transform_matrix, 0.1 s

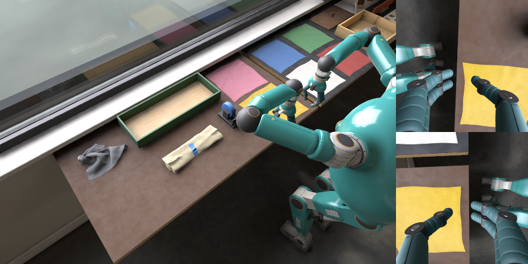R 382 -113 91, -1 1 -100, -100 0 1, 33, tips 0 -26 145, 12 25 147, -12 25 147. L 379 110 89, -1 -1 -100, 100 0 -1, 33, tips 0 26 146, 12 -25 147, -12 -25 147. Base. Camera -14 931 1119, 48 -37 -80, -63 -77 -2
right matrix: -0.002 -1.000 -0.006 0.382 -1.000 0.002 0.007 -0.113 -0.007 0.006 -1.000 0.091; gripper: 0.033; thumb: 0.000 -0.026 0.145; index: 0.012 0.025 0.147; middle: -0.012 0.025 0.147
left matrix: 0.004 1.000 -0.015 0.379 1.000 -0.005 -0.010 0.110 -0.010 -0.015 -1.000 0.089; gripper: 0.033; thumb: 0.000 0.026 0.146; index: 0.012 -0.025 0.147; middle: -0.012 -0.025 0.147
base: 0.000 0.000 0.000

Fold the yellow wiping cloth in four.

right matrix: -0.002 -1.000 -0.005 0.382 -1.000 0.002 0.005 -0.113 -0.005 0.005 -1.000 0.091
left matrix: 0.004 1.000 -0.015 0.379 1.000 -0.005 -0.011 0.111 -0.011 -0.015 -1.000 0.089; gripper: 0.034
base: 0.001 -0.008 0.001
